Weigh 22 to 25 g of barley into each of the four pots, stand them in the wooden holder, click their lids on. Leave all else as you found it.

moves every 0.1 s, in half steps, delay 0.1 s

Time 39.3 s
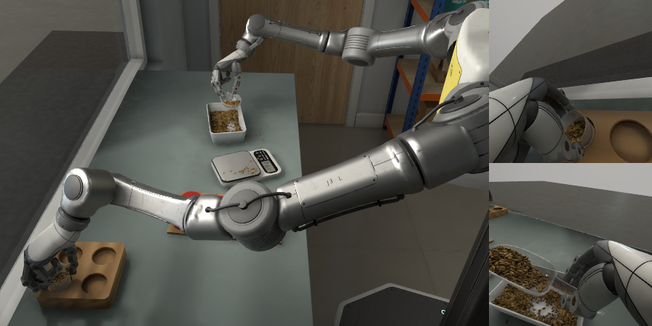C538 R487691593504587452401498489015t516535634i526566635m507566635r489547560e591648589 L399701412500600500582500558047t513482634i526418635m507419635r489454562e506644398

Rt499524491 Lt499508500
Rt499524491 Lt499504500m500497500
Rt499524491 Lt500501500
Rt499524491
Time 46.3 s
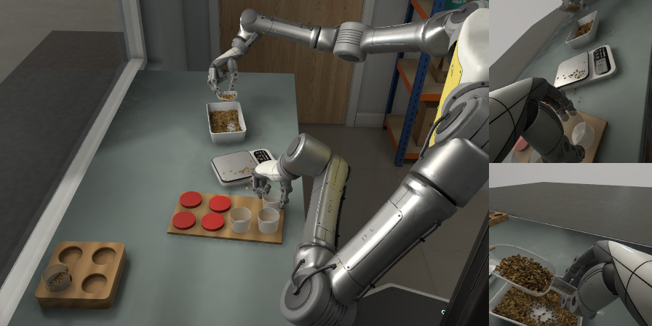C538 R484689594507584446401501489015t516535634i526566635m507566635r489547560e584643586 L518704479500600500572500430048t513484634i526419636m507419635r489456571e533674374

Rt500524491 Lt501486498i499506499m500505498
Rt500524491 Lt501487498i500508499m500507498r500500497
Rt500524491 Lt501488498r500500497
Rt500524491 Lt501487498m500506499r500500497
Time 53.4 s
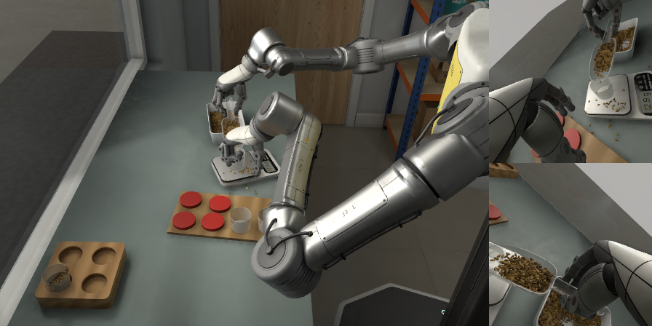C538 R490685556499600503400499490015t516535634i526566635m507566635r489547560e597655587 L500685489500600500582500443065t512490634i526409635m507408635r489456571e521666391

R505464481530498505500t502524491
R505464476531498504500t502524491
R504468474531500504500t502524491
R504470474531500504500t502524491
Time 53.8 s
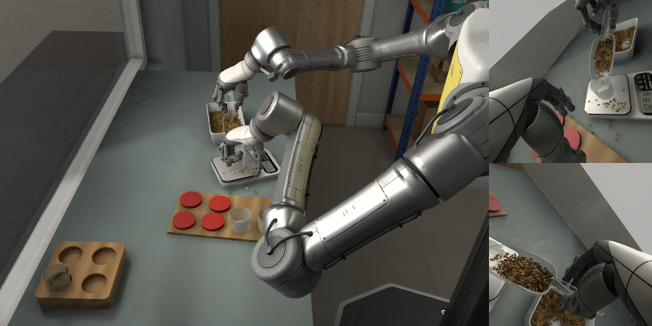C538 R491679554496597523401498489015t516535634i526566635m507566635r489547560e593653586 L500685489500600500582500443065t512490634i526409635m507408635r489456571e521666391

R504474474531500504500t502524491
R505476472529500503500t502524491
R505482476521500502500t502524491
R503488486513500501500t502524491
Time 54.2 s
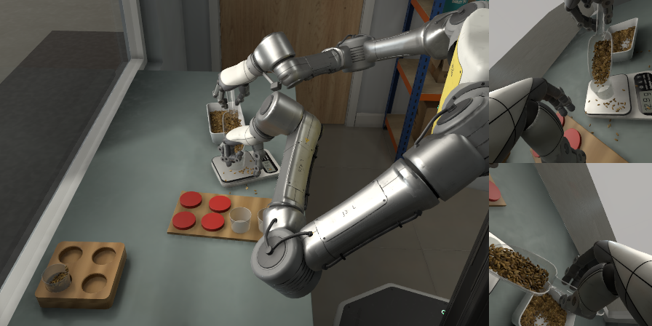C538 R491673549493589544401498488015t516535634i526566635m507566635r489547560e586651583 L500685489500600500582500443065t512490634i526409635m507408635r489456571e521666391

R503492493508500501500t502524491
R503494493506500500500t502524491
R502494490506500500500t503524491
R502492490508500501500t503524491
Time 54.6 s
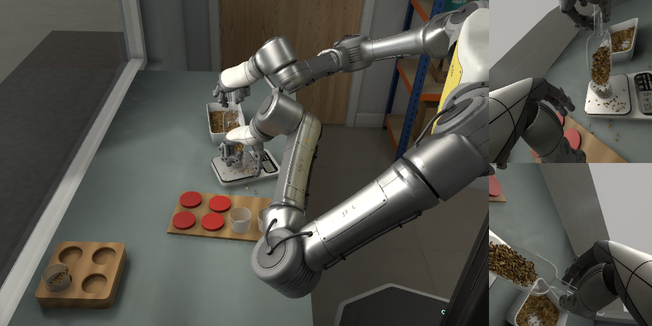C538 R491672548492586550401498488015t516535634i526566635m507566635r489547560e584650582 L500685489500600500582500443065t512490634i526409635m507408635r489456571e521666391

R504492491508500501500t503524491
R503492493506500500500t503524491i497487496
R503492493506500500500t503524491
R503494493t503524491
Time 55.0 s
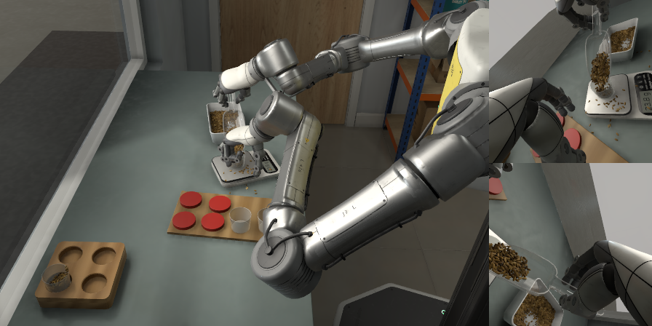C538 R491670546491583556401498488015t516535634i526566635m507566635r489547560e582650580 L500685489500600500582500443065t512490634i526409635m507408635r489456571e521666391

R501506509490500498500t503524491i498487495
R498518527474500496500t503524491
R499526536465500495500t503524491
R499526536465500497500t503524491
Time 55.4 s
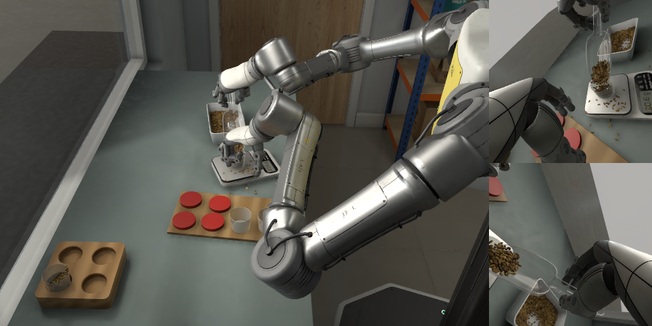C538 R491671547492585552401498488015t516535634i526566635m507566635r489547560e584651582 L500685489500600500582500443065t512490634i526409635m507408635r489456571e521666391

R500514522477500499500t503524491
R502502507t503524491
Rt503524491
Rt503524491
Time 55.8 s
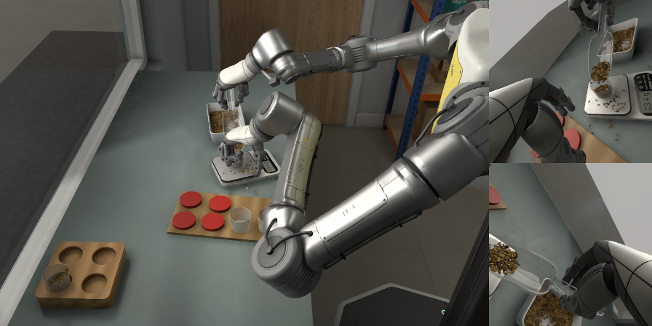C538 R491676552494594534401498488015t516535634i526566635m507566635r489547560e589652585 L500685489500600500582500443065t512490634i526409635m507408635r489456571e521666391

Rt503524491
Rt503524491
Rt503524491
Rt503524491
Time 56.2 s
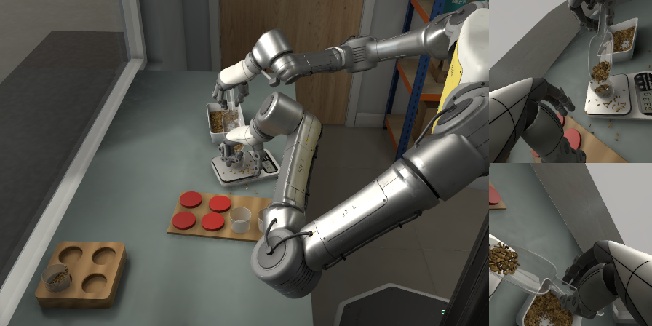C538 R491676552494594534401498488015t516535634i526566635m507566635r489547560e589652585 L500685489500600500582500443065t512490634i526409635m507408635r489456571e521666391

Rt503524491
Rt503524491
Rt503524491
Rt503524491
Rt503524491
Rt503524491
Rt503524491
R503494493506500500500t503524491
R503486486514500503500t503524491
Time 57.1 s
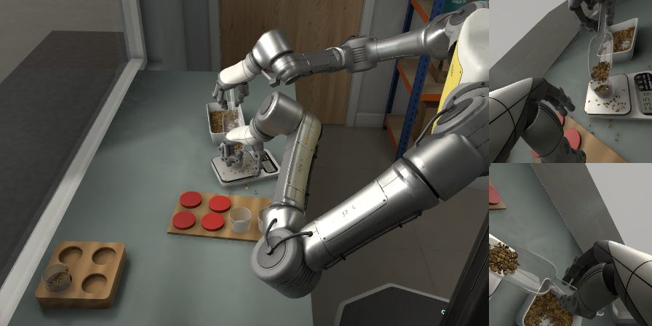C538 R491676552494594535401498489015t516535634i526566635m507566635r489547560e589652585 L500685489500600500582500443065t512490634i526409635m507408635r489456571e521666391

R504482480518500503500t503524491
R504482478521500502500t503524491
R504478474526500504500t503524491
R505474465531500504500t503524491
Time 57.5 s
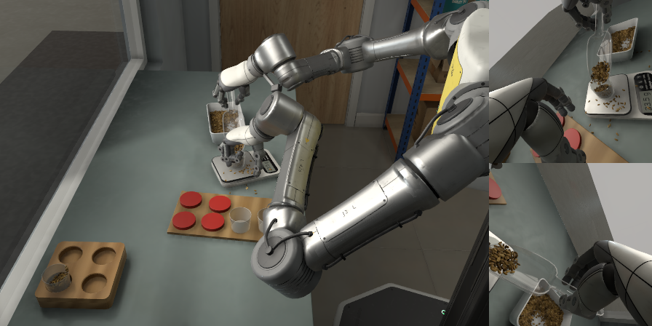C538 R491672548492587548401498488015t516535634i526566635m507566635r489547560e586651582 L500685489500600500582500443065t512490634i526409635m507408635r489456571e521666391

R503488482513500501500t503524491e478486491
R499510514486500497500t503524491e515500512
R499524536467500496500t503524491e536510523
R499528540463500496500t503524491
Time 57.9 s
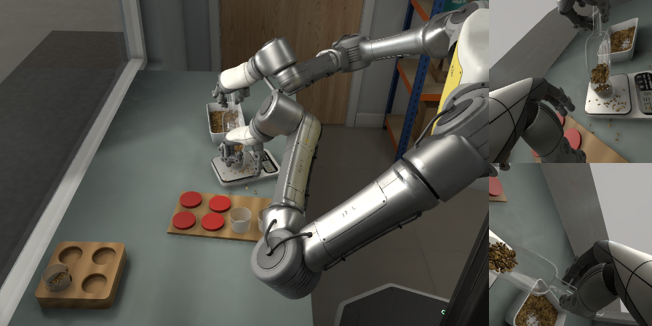C538 R491672547492586550401498488015t516535634i526566635m507566635r489547560e583650581 L500685488500600500582500443065t512490634i526409635m507408635r489456571e521666391

R500518528473500498500t503524491
Rt503524491
R501498498t503524491
Rt503524491
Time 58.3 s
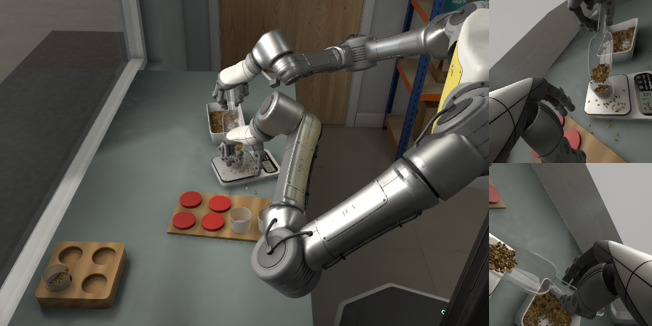C538 R490676552494593536401498488015t516535634i526566635m507566635r489547560e589652585 L500685489500600500582500443065t512490634i526409635m507408635r489456571e521666391

Rt503524491
Rt503524491
Rt503524491
Rt503524491
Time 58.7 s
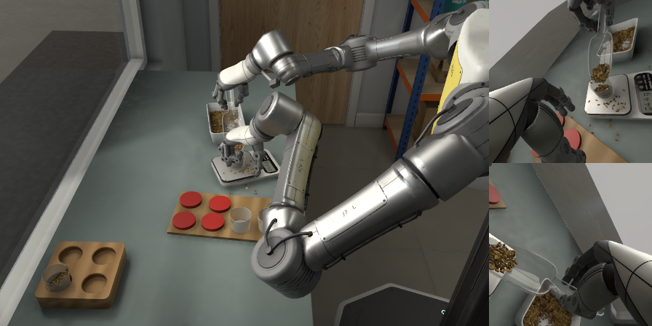C538 R490676552494593536401498488015t516535634i526566635m507566635r489547560e589652585 L500685489500600500582500443065t512490634i526409635m507408635r489456571e520666391

Rt503524491
Rt503524491
Rt503524491
Rt503524491
Rt503524491
Rt503524491
Rt503524491
R504490489510502502500t503524491
R506478474526502504500t503524491
R505470461535500505500t503524491
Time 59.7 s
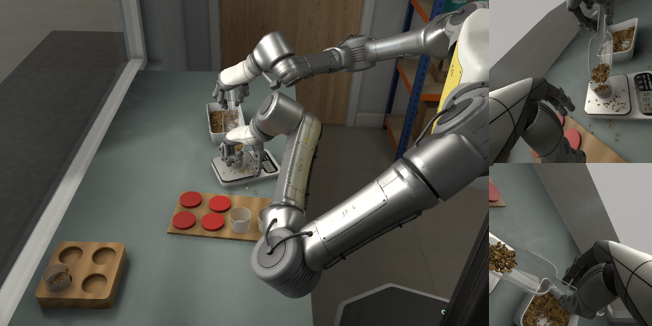C538 R491675550493591541401498489015t516535634i526566635m507566635r489547560e588652584 L500685489500600500582500443065t512490634i526409635m507408635r489456571e520666391

R505468459536500506500t503524491i498488496
R503486482516500502500t503524491
R500510515486500497500t503524491
R499524536467500496500t503524491
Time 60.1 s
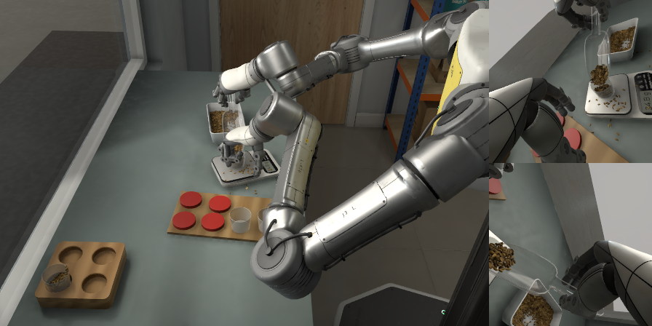C538 R491671546491583555401497488015t516535634i526566635m507566635r489547560e581650580 L500685488500600500582500443065t512490634i526409635m507408635r489456571e520666391

R499528540463500496500t503524492
R500520526473500498500t503524492
R501506509t503524491
R501498498497500501500t503524491
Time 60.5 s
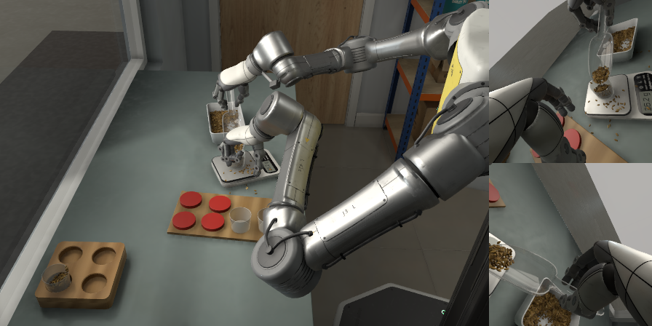C538 R491676552494593536401497489015t516535634i526566635m507566635r489547560e589652584 L500685489500600500582500443065t512490634i526409635m507408635r489456571e521666391

Rt503524491
Rt503524491
Rt503524491
Rt503524491
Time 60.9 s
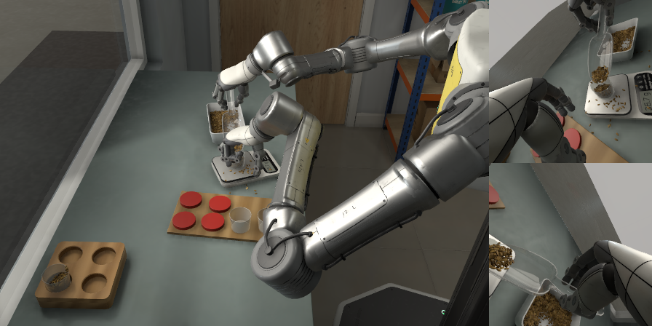C538 R490676551493593536401497489015t516535634i526566635m507566635r489547560e589653584 L500685489500600500582500443065t512490634i526409635m507408635r489456571e521666391

Rt503524491
Rt503524491
Rt503524491
Rt503524491
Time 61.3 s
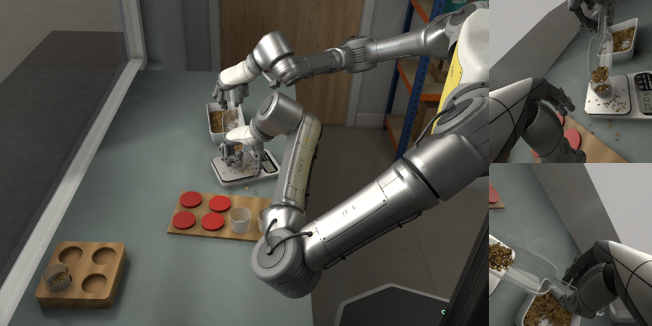C538 R490676551493593536401497489015t516535634i526566635m507566635r489547560e589653584 L500685489500600500582500443065t512490634i526409635m507408635r489456571e520666391

Rt503524491
Rt503524491
Rt503524491
Rt503524491
R502492507t503524491
R500482517498500499500t503524491
R495476539496500499500t503524491 L502498507
R491476565496500499500t503524491e511466528 L499498519
R487480587t503524491 L494500536
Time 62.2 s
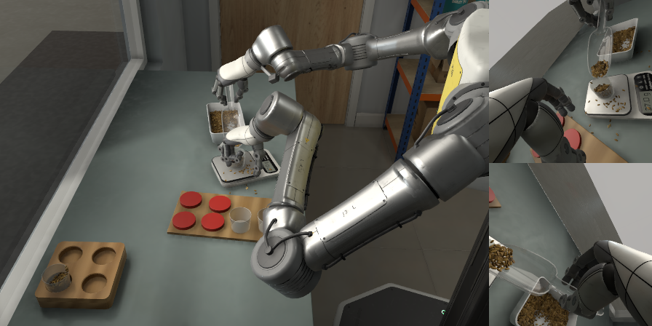C538 R490673556494594535401498489015t516535634i526566635m507566635r489547560e590650586 L500685489500600500582500443065t512490634i526409635m507408635r489456571e520666392

R486490600t503524491 L490502558
R489498605t503524491 L488502575
R489500605t503524491 L486502585
R488500601t503524491 L486502585e491482578
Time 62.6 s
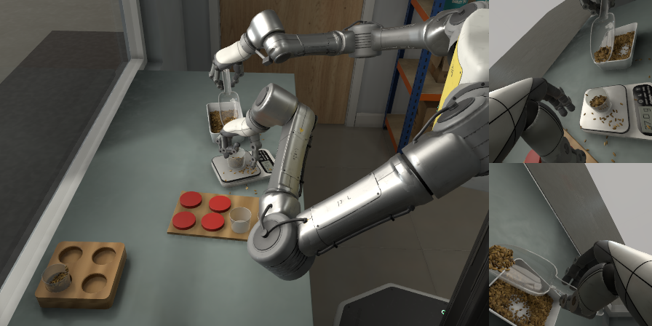C538 R487671574495594534401498489015t516535634i526566635m507566635r489547560e595644593 L498686499501600500582499443065t512490634i526409635m507408635r489456571e519665403

R488498596t503524491m498490496 L486504578501502503500
R491498578t503524491 L491506561
R494498554t503524491m499490496 L495514535
R498498527t503524491 L497512512
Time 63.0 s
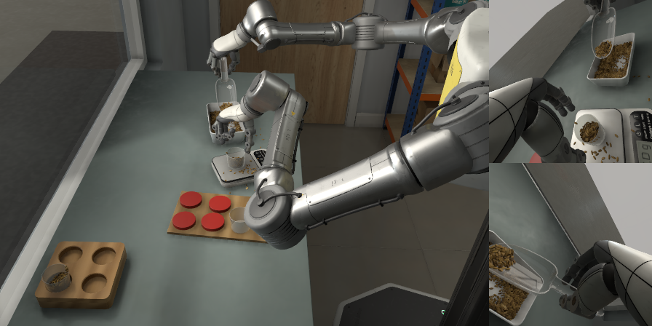C538 R484672598495594533401498489015t516535634i526567635m506566635r489547560e597639596 L495688518500600499582499443065t512490634i526409635m507408635r489456571e518662418

R499496508t503524491 L500504500
Rt503524491
Rt503524491
Rt503524491
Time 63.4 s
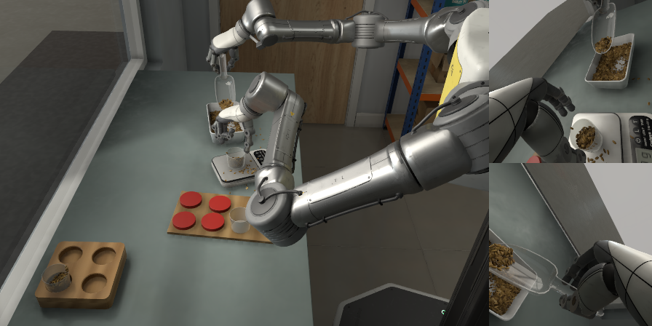C538 R483672602494594534401498489015t516535634i526567635m506566635r489547560e597639596 L494689520500600500582500443065t512490634i526409635m507408635r489456571e518663419

Rt503524491
Rt503524491
Rt503524491 L501500498
R502494501506500500500t503524491 L501508498
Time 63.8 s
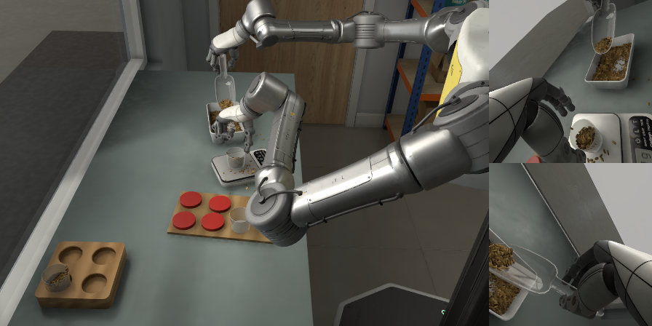C538 R483672602494594534401498489015t516535634i526567635m506566635r489547560e597639596 L494689520500600500582500443065t512490634i526409635m507408635r489456571e518663419

R500488506513500501500t503524491 L501518498
R496482511521500502500t503524491 L501530496
R495478513527498502500t503524491 L501538496
R495478513531498504500t503524491 L501534498
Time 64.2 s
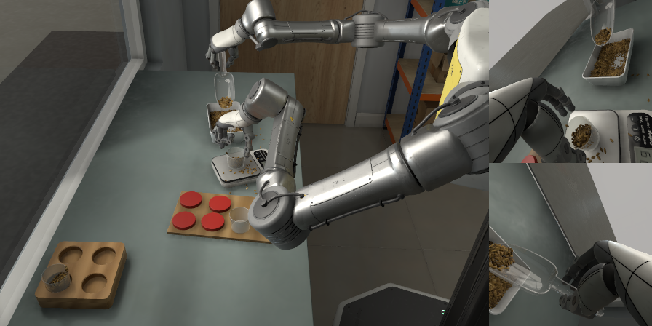C538 R482670604493589544401498489015t516535634i526567635m506566635r489547560e597638596 L494695520500600500582500443065t512490634i526409635m507408635r489456571e519664419

R496478516533500504500t503524491 L501526498t500498500i500502500m500501500
R495484513533500504500t503524491 L501514496t501495500i500505500m500505500
R496486511533500504500t503524491 Lt501495500i500505500
R497490507528500505500t503524491 L501498498t501495500i500505500m500505500
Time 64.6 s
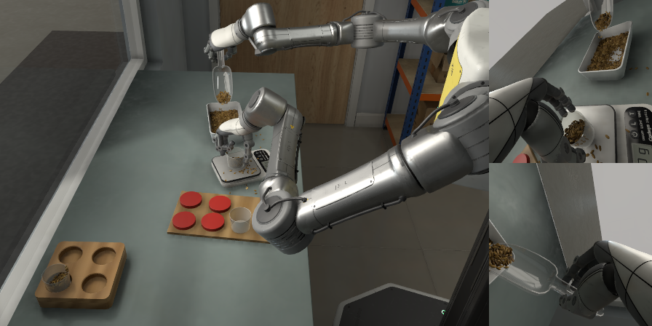C538 R481665609491576564401498488015t516535634i526567635m506566635r489547560e596638596 L494700520500600500582500443059t512487634i526412635m507411635r489456571e521667418

R499492504521500502500t503524491 Lt501496500i500505500m500505500
R499496502511500500500t503524491i498487495 Lt501496500i500505500m500505500
Rt502524491 Lt501496500i500505500m500505500
R503496497502500501500t502524491 Lt500501500i499500500m500505500
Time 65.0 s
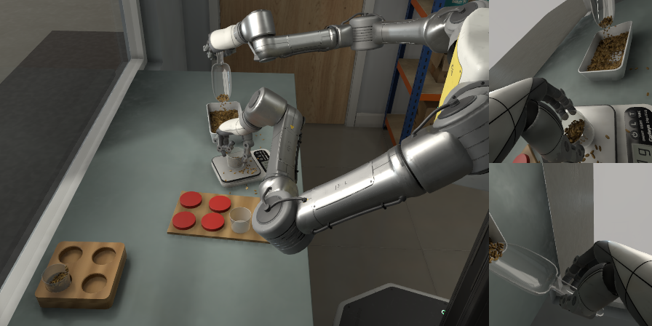C538 R480664611490567573401498488015t516535634i526566635m506566635r489547560e595639595 L494700520500600500582500443049t513483634i526418635m507417635r489456571e521667418

R503496497t502524491 Lm500501500
Rt502524491 Lt500495500i500502500m500501500
Rt502524491 Lt501488499i500505499m500502499r500500497
Rt502524491 Lt501485498i500507499m500505498
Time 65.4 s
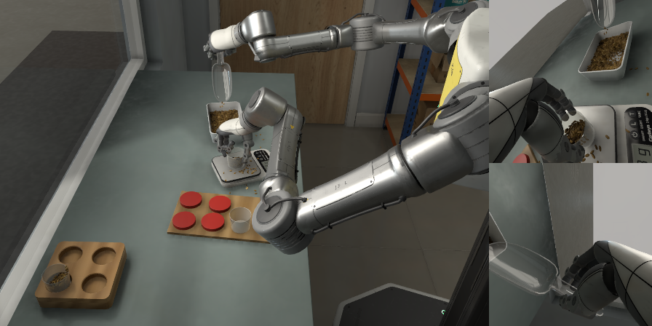C538 R480664611490567574401498488015t516535634i526566635m506566635r489547560e596639595 L494700520500600500582500443048t513483634i526419635m507419636r489456571e521667418

Rt502524491 Lt501487498m500506498r500500497
Rt502524491 Lt501487498i499508499m500507498r500500497
Rt502524491 Lt501487498m500507499r500500497
Rt502524491 Lt501487498r500500497
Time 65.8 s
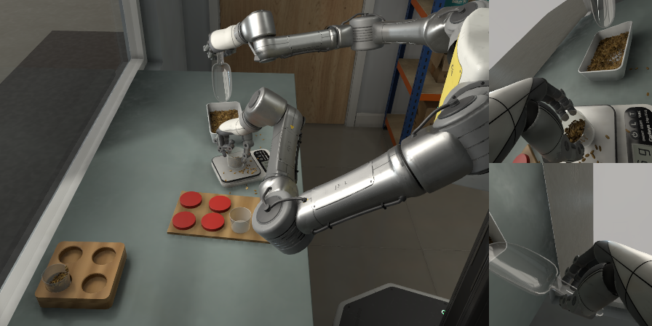C538 R480664611490567574401498488015t516535634i526566635m506566635r489547560e595639595 L494700520500600500582500443045t513481634i526419635m507419635r489456566e521667418

Rt502524491 Lt501487498r500499497
Rt502524491 Lt501487498r500499497
R501496496t502524491 Lt501487498r500499497
Rt502524491 Lt501487498
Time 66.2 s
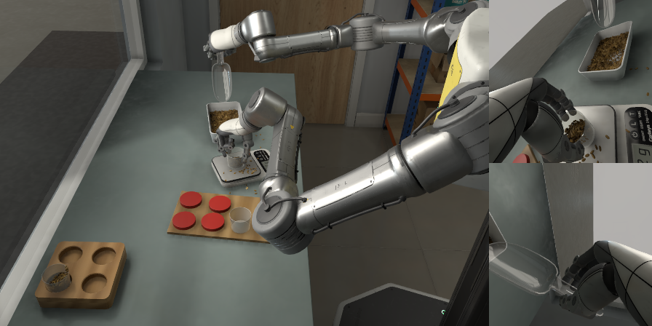C538 R480664611490567574401498488015t516535634i526566635m506566635r489547560e595639595 L494700520500600500582500443045t513481634i526419635m507420635r489455563e521667418

Rt502524491 Lt501487498r500499498
Rt502524491 Lt501487498
Rt502524491 Lt501487498r500499499
Rt502524491 Lt501487498
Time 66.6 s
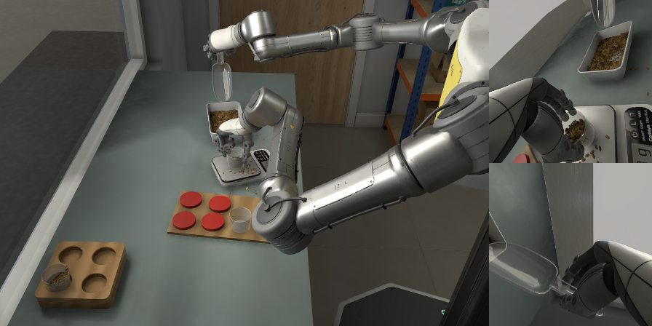C538 R480664611490567574401498488015t516535634i526566635m506566635r489547560e595639595 L494700520500600500582500443045t513481634i526419635m507420635r489454560e521667418

R502504494502500501500t502524491 L501490496t501487498
R502516490506500500500t502524491 L501476496t501487498
R502532484513498501500t502524491 L495456491501496498500t501487498e484480502
R504546480516498502500t502524491 L483436483501492498500t501487498e477472499
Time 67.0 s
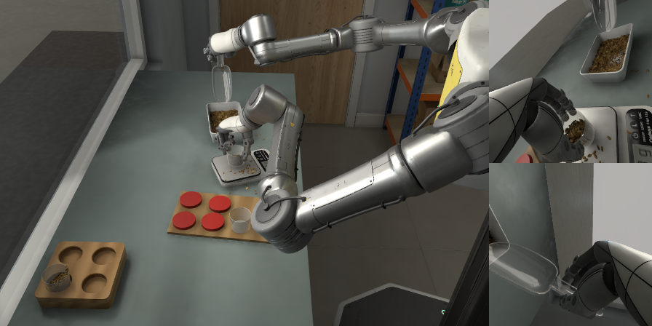C538 R480666610489564576401498487015t516535634i526566635m506566635r489547560e595641595 L494697520500600500582500443045t513481634i526419635m507420635r489454560e521666418

R504554478514500503500t502524491 L465438464500486500500t501487498e477474489
R503552477502500501500t502524491 L445460444500480500500t501487498e482482474
R501544486488500497500t502524491 L430482427500474500500t501486498e488488461
R501532496475500497500t502524491 L425494423500470500500t501486498
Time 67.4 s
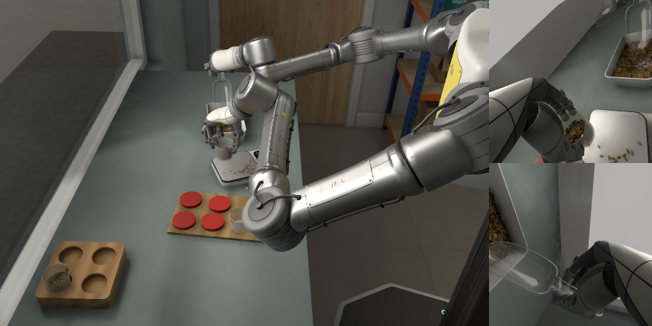C538 R481678606489561579401498487015t516535634i526566635m506566635r489547560e596648591 L484686511500600501589500454045t513481634i526419635m507420635r489454560e516662415

R502526505467500496500t502524491 L424498425498470499500t501486498
R502524507463500496500t502524491 L424498425498472499500t501486498
R502526501463500496500t502524491 L424498425499472502500t501486498
R503526488463500496500t502524491 L424498425499470502500t501486498e490486470
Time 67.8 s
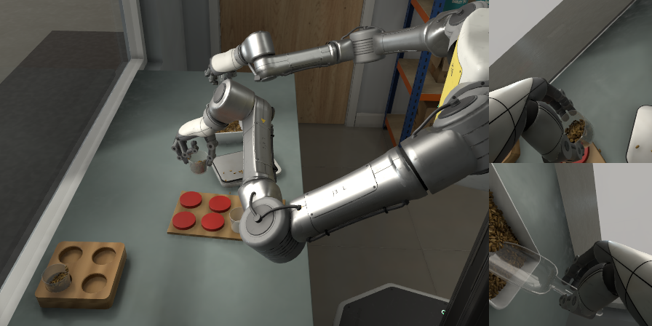C538 R481684606491576564401498487015t516535634i526566635m506566635r489547560e597648592 L469686497501600500596499471045t513481634i526419635m507420635r489454560e515660406

R504526478465500495500t502524491e496494500 L424498425499470502500t501486498
R505526472469500496500t502524491e494496500 L424496425499470502500t501486498
R504524467473500498500t502524491e495504496 L425496423500470500500t501486498
R506522464477500497500t502524491 L426498426500472500500t501486498
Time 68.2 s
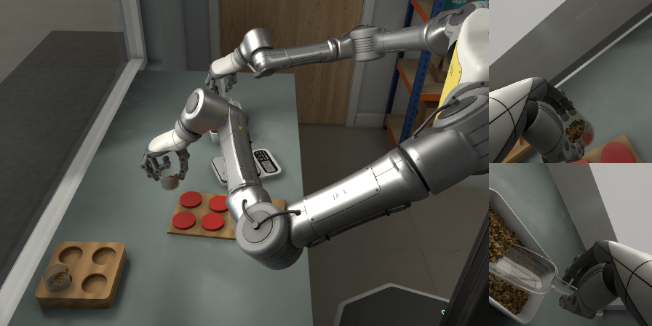C538 R481692601494591541401499488015t516535634i526566635m506566635r489547560e597647592 L450686479501600500600499496045t513481634i526419635m507420635r489454560e513658400

R506518464477500497500t502524491 L426498426499472502500t501486498
R506514468474500496500t502524491 L426498426499470502500t501486498
R504510484469500496500t502524491 L426496426499470502500t501486498
R502502505465500495500t502524491 L424496425499470502500t501486498e483472504
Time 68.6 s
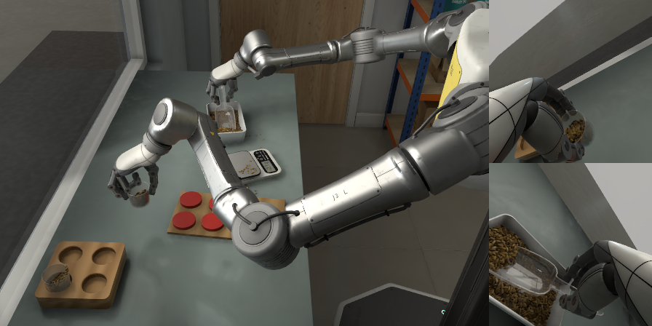C538 R482697593496597523401499488015t516535634i526566635m506566635r489547560e597649592 L434686463501600501598499518045t513481634i526419635m507420635r489454560e512654397

R501494520465500495500t502524491 L424496425499472502500t501486498e482468508
R499490525467500496500t502524491 L425496427499472502500t501486498e483468517
R499490525467500496500t502524491 L426496426499470502500t501486498e481466527
R505490521467500496500t502524491 L426496426499470502500t501486498e479462537
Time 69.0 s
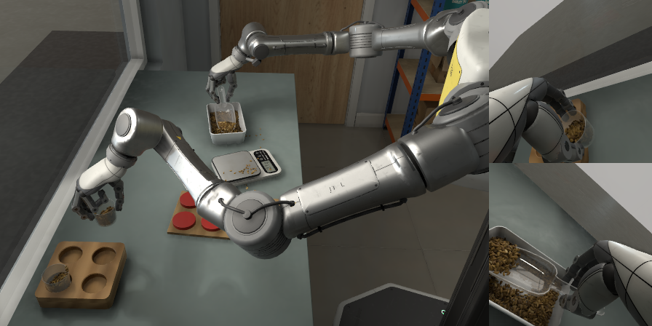C538 R482697597500600498401499488015t516535634i526566635m506566635r489547560e595645593 L417686446502600501592498539045t513481634i526419635m507420635r489454560e508648397

R506488513465500497500t502524491 L430502432499472502500t501486498e481460548
R509488506463500496500t502524491 L439512442499476502500t501486498
R508486497463500496500t502524491 L457522457499484504500t501486498
R507482488464500494500t502524491 L483528478499492504500t501486498
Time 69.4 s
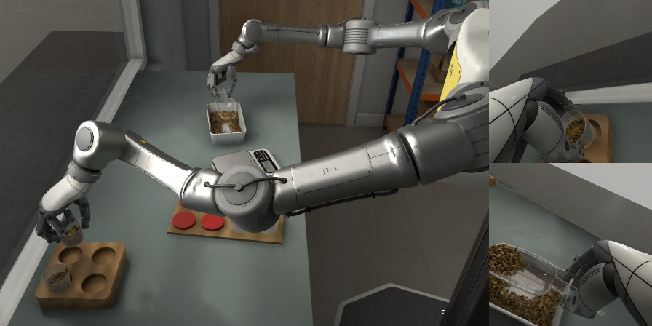C538 R483695598502596471401499488015t516535634i526566635m506566635r489547560e591642592 L402688432502600501582498557045t513481634i526419635m507420635r489454560e504640406

R505480481467500496500t502524491 L500526494t501486498
R505482481474500496500t502524491 Lt501486498
R506486485484500498500t502524491 L504502500t501486498
Rt502524491 Lt501486498
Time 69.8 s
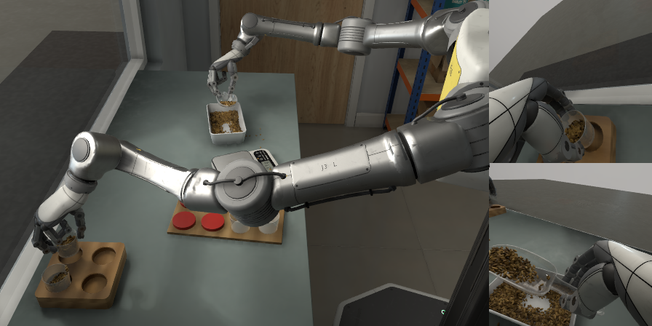C538 R484691594505587451401499488015t516535634i526566635m506566635r489547560e587640590 L400692431501600501581499558045t513481634i526419635m507420635r489454560e504640410

R503496497498500499500t502524491 Lt501486498
Rt502524491 Lt501486498
Rt502524491 L504498500t501486498
Rt502524491 Lt501486498
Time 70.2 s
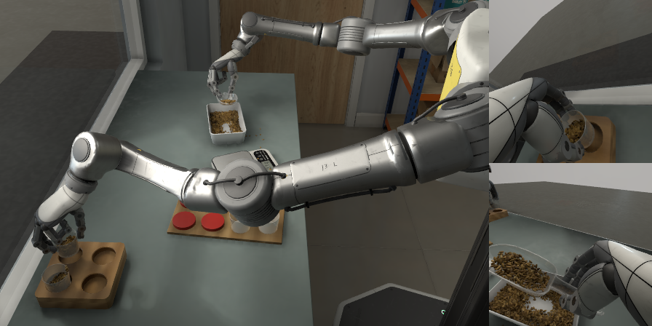C538 R484691594505586449401499488015t516535634i526566635m506566635r489547560e586640590 L400693431501600500581499558045t513481634i526419635m507420635r489454560e504640410

Rt501524491 Lt501486498
Rt501524491 L506496500t501486498
R505498498t501524491 Lt501486498
Rt501524491 Lt501486498
